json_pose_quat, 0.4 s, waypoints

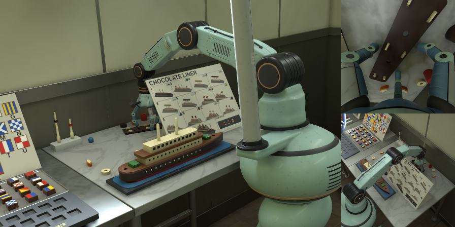R 657 46 840, 2 -1 -100, 94 -35 2, 92, tips 0 -54 146, 47 27 147, -47 27 146. Base. Camera -776 1048 1430, 75 -59 -30, -63 -77 -6
{"arm": {"position": [0.657, 0.046, 0.840], "rotation": [0.009, 0.821, 0.571, 0.005], "gripper": 0.092, "thumb": [0.000, -0.054, 0.146], "index": [0.047, 0.027, 0.147], "middle": [-0.047, 0.027, 0.146]}, "base": [0.000, 0.000, 0.000]}

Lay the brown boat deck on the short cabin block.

{"arm": {"position": [0.658, 0.046, 0.831], "rotation": [0.009, 0.821, 0.571, 0.006], "middle": [-0.046, 0.027, 0.146]}}
